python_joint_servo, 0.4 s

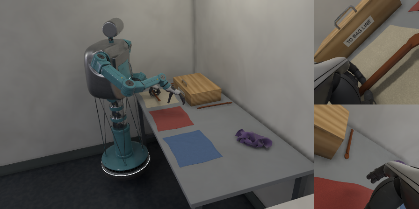R joints 63 24 -76 89 28 -72 67, 559 -94 99, 0 0 -100, 100 0 0, 96, tips 15 -12 123, 21 106 124, 4 106 125. L joints -13 13 -34 126 -34 -89 64, 305 173 12, 0 0 -100, -85 -53 0, 3, tips 18 -34 106, 18 -60 107, 7 -44 64. Torso joints 360. Base. Camera 990 -1803 963, -29 85 -44, 96 28 -8
right.servo_j([1.103, 0.427, -1.331, 1.548, 0.484, -1.257, 1.167])
right.gripper.move(0.096)
right.move_thumb(0.015, -0.012, 0.123)
right.move_index(0.021, 0.106, 0.124)
right.move_middle(0.004, 0.106, 0.125)
left.servo_j([-0.220, 0.224, -0.590, 2.191, -0.589, -1.547, 1.122])
left.gripper.move(0.003)
left.move_thumb(0.018, -0.034, 0.106)
left.move_index(0.018, -0.060, 0.107)
left.move_middle(0.007, -0.044, 0.064)
torso.move(0.360)
base.move(0.000, 0.000, 0.000)

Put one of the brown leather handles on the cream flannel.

left.servo_j([-0.220, 0.220, -0.591, 2.153, -0.593, -1.517, 1.142])
left.gripper.move(0.000)
left.move_thumb(0.018, -0.037, 0.105)
left.move_index(0.019, -0.057, 0.106)
left.move_middle(0.007, -0.044, 0.065)
